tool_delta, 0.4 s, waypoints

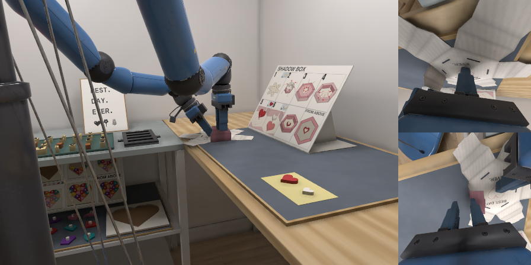R 73 236 1067, 0 100 0, -23 0 97, 28. L 33 279 1157, 57 82 -7, 13 0 99, 0. Base. Camera 307, -1 23 97, 100 4 0

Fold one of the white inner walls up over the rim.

R499508521500500500501 L504500506500501500500 B500500500
